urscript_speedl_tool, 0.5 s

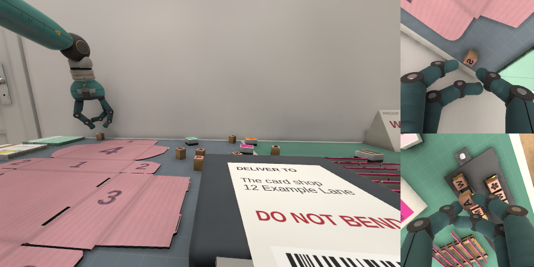R 428 56 96, 0 100 1, -53 1 -85, 0, tips 0 -14 146, 12 14 147, -12 -11 127. L -362 64 517, 0 97 24, -87 12 -47, 7, tips 0 21 146, 12 -20 146, -12 13 126. Base. Camera 125, 0 19 98, 100 0 0

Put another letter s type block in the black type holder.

speedl(in_tool([-0.002, -0.002, 0.026, 0.00, 0.00, 0.00]), a=5) # right
rq_move(255) # right
set_thumb([0.000, 0.000, 0.000]) # right
set_index([0.000, 0.000, 0.000]) # right
set_middle([0.000, 0.000, 0.000]) # right
speedl(in_tool([0.002, 0.012, 0.019, -0.01, -0.01, 0.02]), a=5) # left
rq_move(240) # left
set_thumb([0.000, 0.000, 0.000]) # left
set_index([0.000, 0.000, 0.000]) # left
set_middle([0.000, 0.000, 0.000]) # left
set_base([0.000, 0.000, 0.000])
